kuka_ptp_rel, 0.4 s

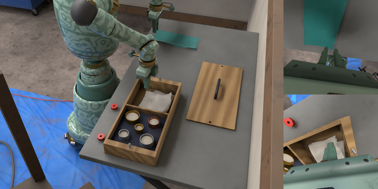R joints 51 125 -80 133 105 -60 -113, 191 -499 71, -1 1 -100, 65 76 0, 0. L joints 100 2 -103 104 116 -92 94, 353 -56 74, 0 0 -100, -57 -82 0, 20. Torso joints 313. Base. Camera -61 -1474 952, 17 71 -68, 97 -24 -1

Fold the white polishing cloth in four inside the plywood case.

R: PTP_REL {A1 -0.86, A2 -4.27, A3 -5.83, A4 -1.80, A5 -8.70, A6 5.52, A7 2.32}
